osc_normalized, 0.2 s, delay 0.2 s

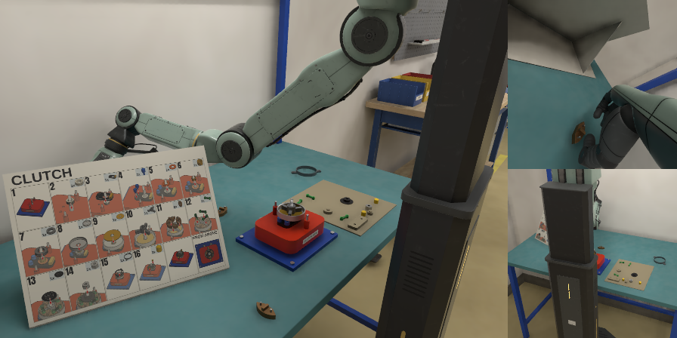R 704 285 45, 23 8 -97, -22 98 3, 22, tips 22 27 129, 23 85 130, 8 53 89, -13 49 80. Base. Camera -223 805 587, 54 -74 -39, -80 -60 3

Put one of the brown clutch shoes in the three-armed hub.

[0.000, -0.008, -0.015, 0.000, 0.000, 0.000, 0.61, 0.000, 0.000, 0.000, 0.000, 0.000, 0.000, 0.000, 0.000, 0.000, 0.000, 0.000, 0.000, 0.000, 0.000, 0.000]
